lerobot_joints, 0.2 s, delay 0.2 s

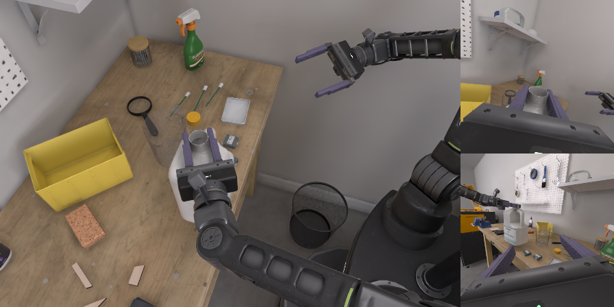R joints 128 6 87 114 66 81 39, 476 -296 203, 60 80 -7, 78 -56 28, 110. L joints -44 2 -48 109 80 47 70, 598 99 294, 64 -76 -11, -76 -65 3, 42. Torso joints 449. Camera 315 474 898, 27 -50 -82, -88 -48 0
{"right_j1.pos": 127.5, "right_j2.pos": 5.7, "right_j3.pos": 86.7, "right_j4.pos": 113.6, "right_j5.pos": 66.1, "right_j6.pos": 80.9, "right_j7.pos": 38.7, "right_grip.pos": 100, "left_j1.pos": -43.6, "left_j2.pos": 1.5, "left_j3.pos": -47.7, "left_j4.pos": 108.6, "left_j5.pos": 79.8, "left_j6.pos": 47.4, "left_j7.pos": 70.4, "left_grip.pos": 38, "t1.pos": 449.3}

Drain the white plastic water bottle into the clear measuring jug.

{"right_j1.pos": 127.4, "right_j2.pos": 5.8, "right_j3.pos": 86.6, "right_j4.pos": 113.6, "right_j5.pos": 66.0, "right_j6.pos": 80.8, "right_j7.pos": 38.7, "right_grip.pos": 100, "left_j1.pos": -44.8, "left_j2.pos": 4.0, "left_j3.pos": -46.0, "left_j4.pos": 103.3, "left_j5.pos": 79.4, "left_j6.pos": 45.1, "left_j7.pos": 86.0, "left_grip.pos": 29, "t1.pos": 449.5}
